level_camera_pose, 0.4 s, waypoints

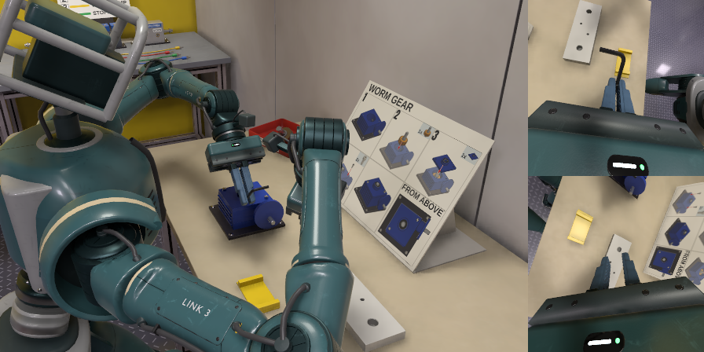R 71 465 744, -1 87 50, 46 -44 77, 22. L -42 521 896, 26 72 -64, -93 1 -36, 5. Base. Camera 666, -1 47 88, 100 2 0
R518616436499587550546456577022 L490630474526572436407501464005 B500500500

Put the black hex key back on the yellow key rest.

R537619414521592534588467535022 L490637456514592465407500463000
